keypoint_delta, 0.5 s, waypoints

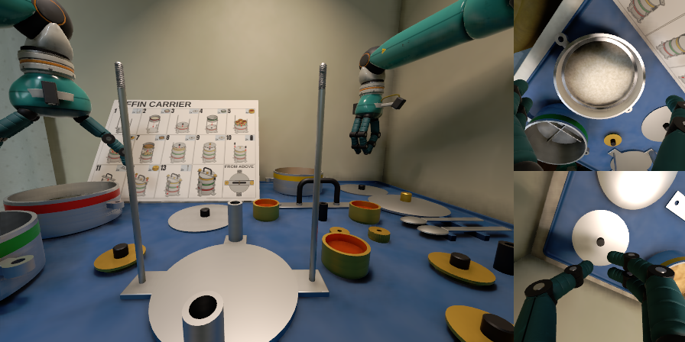R 317 23 547, 0 100 1, -84 0 -54, 17, tips 0 -16 144, 12 18 145, -12 18 145. L -332 46 321, 1 100 0, 74 0 67, 126, tips 0 89 136, 12 -89 137, -12 -89 137. Base. Head -22 9. Camera 151, 0 16 99, 100 0 0

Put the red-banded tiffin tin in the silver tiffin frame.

R500500500506500504494500496t500495502i500502501m500502501 L501542501500502498498500500t500493505i500507505m500507505 B500500500
